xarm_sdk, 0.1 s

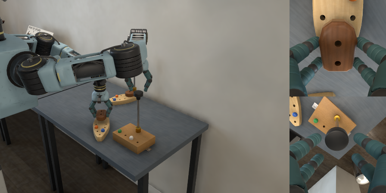R 520 -233 279, 0 0 -100, 65 -76 0, 46, tips 19 -31 131, 19 31 131, -19 31 131, -19 -32 131. L 483 -1 67, 0 0 -100, -73 68 0, 48, tips 19 32 131, 19 -32 131, -19 -30 131, -19 31 131. Base. Camera -271 -1000 764, 66 61 -44, 68 -73 1
right.set_servo_cartesian([520.4, -233.4, 278.8, 179.8, -0.1, 40.3])
right.set_gripper_position(351)
right.move_thumb(18.7, -31.3, 131.0)
right.move_index(18.6, 31.0, 131.0)
right.move_middle(-18.6, 31.2, 131.2)
right.move_ring(-18.6, -31.6, 131.3)
left.set_servo_cartesian([483.0, -0.6, 67.3, 179.8, 0.0, -133.0])
left.set_gripper_position(364)
left.move_thumb(18.6, 32.3, 130.6)
left.move_index(18.6, -31.8, 130.9)
left.move_middle(-18.6, -30.3, 130.6)
left.move_ring(-18.6, 30.7, 130.6)
base.move(0.0, 0.0, 0.0)

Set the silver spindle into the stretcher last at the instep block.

right.set_servo_cartesian([520.6, -233.3, 278.2, 179.8, -0.1, 40.3])
right.set_gripper_position(350)
right.move_thumb(18.7, -31.4, 131.0)
right.move_index(18.6, 31.4, 130.8)
right.move_middle(-18.6, 31.1, 131.3)
right.move_ring(-18.6, -31.0, 131.5)
left.set_servo_cartesian([490.3, 7.2, 66.7, 179.8, 0.0, -132.9])
left.set_gripper_position(251)
left.move_thumb(18.6, 18.2, 127.9)
left.move_index(18.6, -8.5, 124.9)
left.move_middle(-18.6, -8.7, 124.8)
left.move_ring(-18.6, 9.3, 125.5)
